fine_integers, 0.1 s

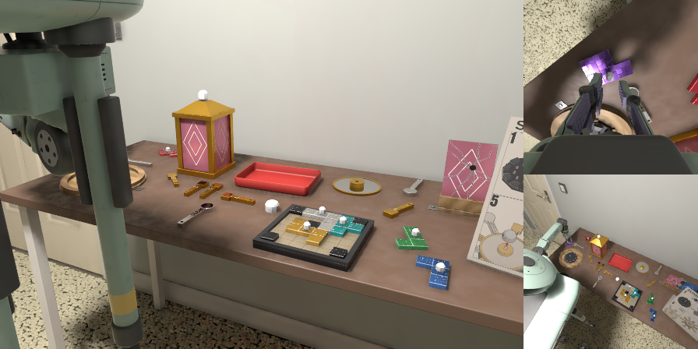R 763 308 60, 0 0 -100, 71 -70 0, 27. Base. Camera -448 -530 451, 91 23 -34, 24 -97 -1
76308,30822,6007,28969,12153,-62,2672,0,0,0

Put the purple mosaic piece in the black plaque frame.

76462,31079,5607,28964,12165,-46,2671,-7,-2,0
